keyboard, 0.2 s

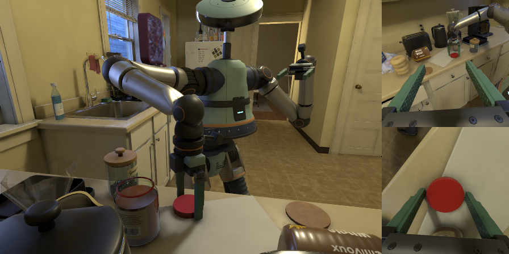R -6 326 440, 0 100 1, 48 1 -87, 79. L 375 52 814, -62 20 -76, -77 3 64, 80. Camera 348, 0 29 96, 100 0 0

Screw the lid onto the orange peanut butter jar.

R> x40
